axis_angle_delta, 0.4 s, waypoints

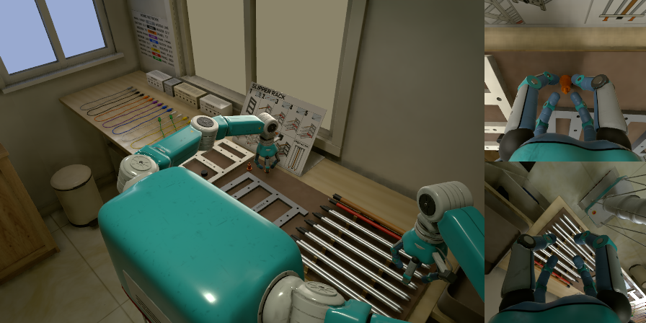R 324 -358 280, 0 0 -100, 0 100 0, 40, tips 0 -27 123, 27 0 123, 0 27 123, -27 0 123. L 626 320 48, 3 1 -100, 69 -72 1, 30, tips 0 22 123, 21 0 123, 0 -22 123, -21 0 123. Base. Camera -252 -414 946, 56 56 -61, 69 -72 -3

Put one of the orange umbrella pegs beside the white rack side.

right position: 0.0 0.0 0.0; gripper: 4.1; thumb: 0.0 0.1 -0.1; index: 0.1 0.0 0.0; middle: 0.0 0.1 0.0; ring: -0.1 0.0 0.0
left position: 0.0 -0.1 -0.5; rotation: 0.04 -0.47 -0.88 0.1; gripper: 1.7; thumb: 0.0 -0.8 0.0; index: -0.9 0.0 0.0; middle: 0.0 0.7 0.0; ring: 0.7 0.0 0.0
base: 0.0 0.0 0.0
